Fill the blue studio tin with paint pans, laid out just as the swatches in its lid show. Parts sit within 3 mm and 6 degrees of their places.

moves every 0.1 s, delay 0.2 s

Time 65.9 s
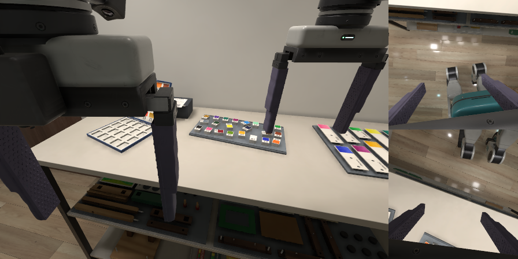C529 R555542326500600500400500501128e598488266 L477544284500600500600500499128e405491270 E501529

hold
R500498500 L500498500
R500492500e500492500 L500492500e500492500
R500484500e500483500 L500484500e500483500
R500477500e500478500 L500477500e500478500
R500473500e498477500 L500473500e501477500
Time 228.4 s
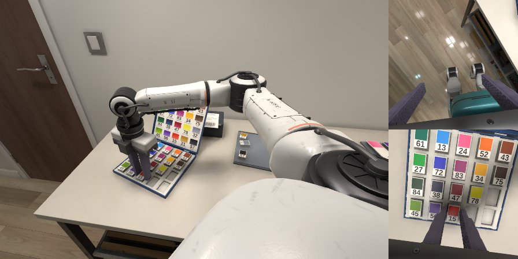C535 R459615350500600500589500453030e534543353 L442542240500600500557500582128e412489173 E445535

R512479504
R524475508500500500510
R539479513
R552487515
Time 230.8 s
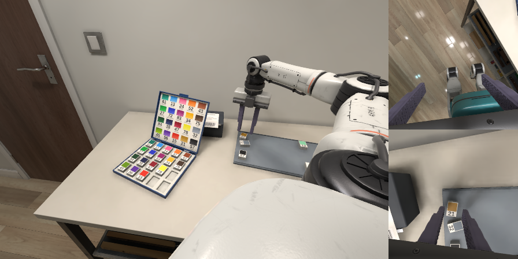C535 R556607403500600499589500455040e589540336 L442542240500600500557500582128e412489173 E445535

hold
hold
R499500499
hold
hold
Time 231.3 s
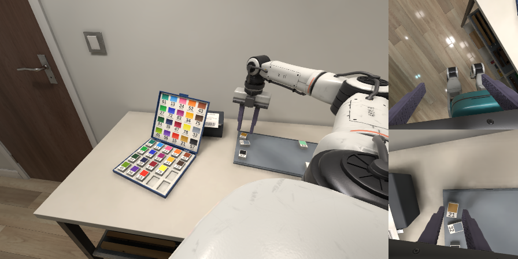C535 R555607403500600500590500456040e590539336 L442542240500600500557500582128e412489173 E445535

hold
R499505500
R499511500
R499513500
R500513500
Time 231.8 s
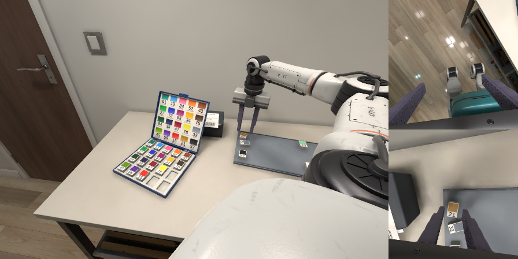C535 R555608403500600500590500456040e589539336 L442542240500600500557500582128e412489173 E445535

R500509500
R500505500
hold
R500501500
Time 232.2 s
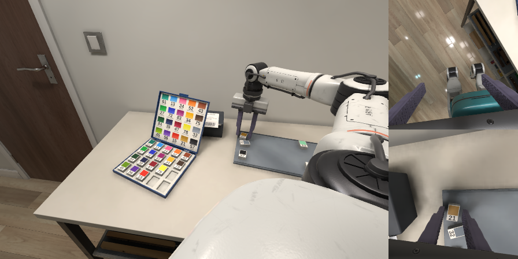C535 R555613403500600500590500456040e589539336 L442542240500600500557500582128e412489173 E445535

R500500500500500500482
hold
hold
hold
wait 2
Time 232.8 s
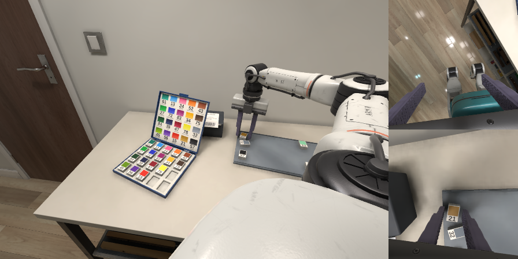C535 R555613403500600500590500456034e589539336 L442542240500600500557500582128e412489173 E445535

R500500500500500500495
R500500500500500500495
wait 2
R500494500
R499487499
R496483495
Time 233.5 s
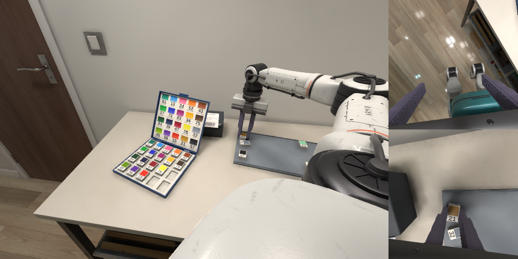C535 R555612403500600500590500456025e589539336 L442542240500600500557500582128e412489173 E445535

R490482489
R480484478
R470488467500501500500
R462494461
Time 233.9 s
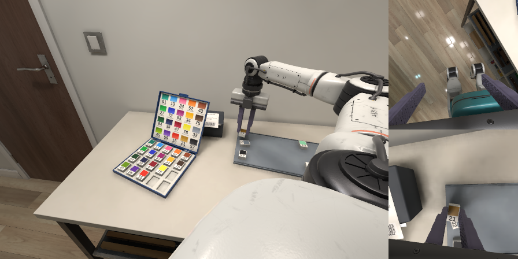C535 R550605397500600500590500456025e591539334 L442542240500600500557500582128e412489173 E445535

R458498459
R455500460
R454501461
R452500463
